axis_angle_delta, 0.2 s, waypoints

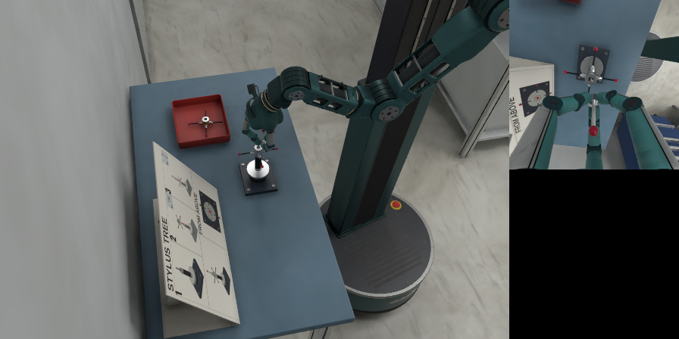R -90 -487 199, 0 1 -100, 59 81 0, 10, tips 0 -14 151, 11 6 152, -12 7 152. Base. Camera 664 -918 1254, -52 28 -81, 46 89 1

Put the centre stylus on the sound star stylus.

position: -1.8 -0.4 0.1; rotation: -0.16 0.11 0.98 1.2; gripper: 0.0; thumb: 0.0 1.3 -0.7; index: -1.7 -1.0 -1.1; middle: 1.8 -1.1 -1.2
base: 0.0 0.0 0.0
